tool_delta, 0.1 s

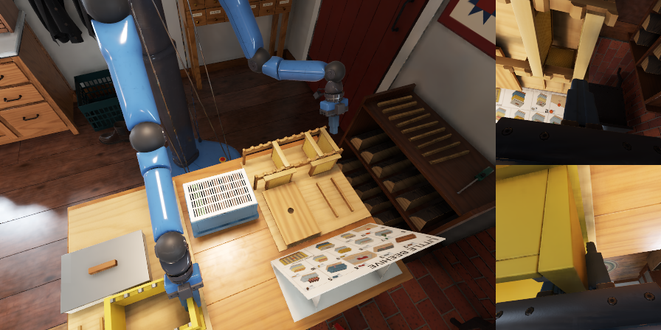R -133 839 72, 17 86 -48, 94 1 34, 23. L 371 751 676, 18 87 -47, 93 0 35, 0. Base. Camera 921, 3 83 55, 100 -4 0

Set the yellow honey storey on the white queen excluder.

R500500501500500500477 L500500500500500500501
